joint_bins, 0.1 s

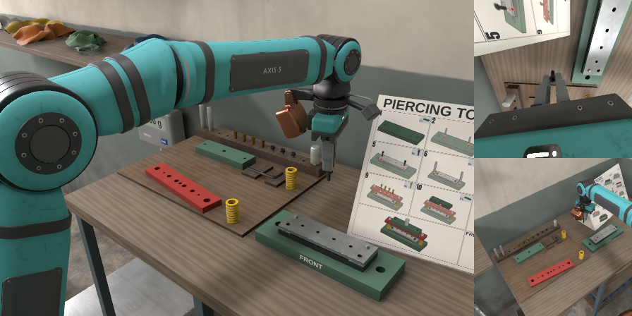R joints 26 11 87 0 82 -113, 707 -308 135, 0 0 -100, -100 4 0, 11. Base. Camera -111 -486 572, 81 39 -45, 40 -91 -6

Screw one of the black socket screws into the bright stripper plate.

133 124 134 128 126 108 0 128 128 128
